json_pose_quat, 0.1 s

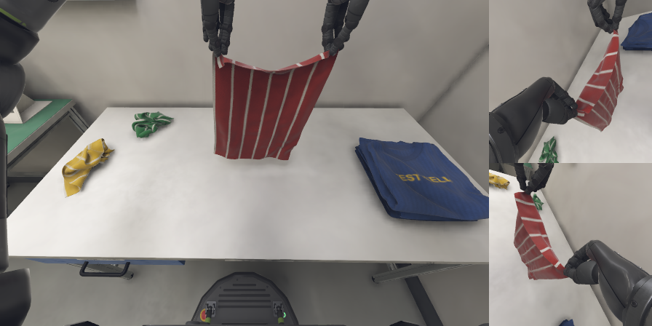R 536 -200 1226, 0 0 -100, 82 58 0, 0, tips 17 44 124, 19 56 125, 5 51 126, -12 47 122, -28 49 109. L 536 45 1227, 0 0 -100, -82 57 0, 0, tips 14 -37 125, 21 -50 126, 4 -48 126, -13 -47 122, -28 -49 109. Base. Head 0 47. Camera 99 -7 1360, 64 0 -77, 0 -100 0
{"right": {"position": [0.536, -0.200, 1.226], "rotation": [0.001, -0.460, -0.888, -0.001], "gripper": 0.000, "thumb": [0.017, 0.044, 0.124], "index": [0.019, 0.056, 0.125], "middle": [0.005, 0.051, 0.126], "ring": [-0.012, 0.047, 0.122], "little": [-0.028, 0.049, 0.109]}, "left": {"position": [0.536, 0.045, 1.227], "rotation": [0.001, -0.463, 0.886, -0.002], "gripper": 0.000, "thumb": [0.014, -0.037, 0.125], "index": [0.021, -0.050, 0.126], "middle": [0.004, -0.048, 0.126], "ring": [-0.013, -0.047, 0.122], "little": [-0.028, -0.049, 0.109]}, "base": [0.000, 0.000, 0.000], "head": [-0.001, 0.821]}

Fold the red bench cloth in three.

{"right": {"position": [0.537, -0.197, 1.226], "rotation": [0.000, -0.461, -0.888, 0.000], "thumb": [0.020, 0.079, 0.105], "index": [0.020, 0.036, 0.116], "middle": [0.005, 0.040, 0.120], "little": [-0.028, 0.050, 0.109]}, "left": {"position": [0.536, 0.048, 1.227], "rotation": [0.000, -0.463, 0.886, -0.002], "thumb": [0.016, -0.050, 0.122], "index": [0.020, -0.043, 0.123], "middle": [0.004, -0.045, 0.124], "little": [-0.028, -0.050, 0.109]}, "base": [0.000, -0.003, 0.000]}
